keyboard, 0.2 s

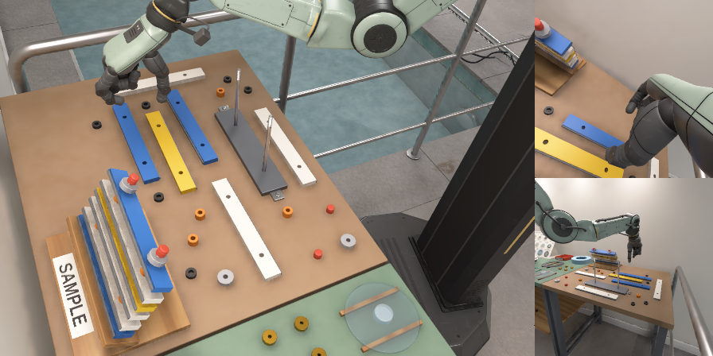R -195 672 769, 1 100 0, -92 1 -38, 42, tips 20 9 148, 22 90 132, 8 52 89, -14 48 80. Base. Camera 812, 7 75 66, 100 -9 0

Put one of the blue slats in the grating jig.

> a15 f34 w12 q2 x10 thumb 2 8 -12 index 1 -1 -1
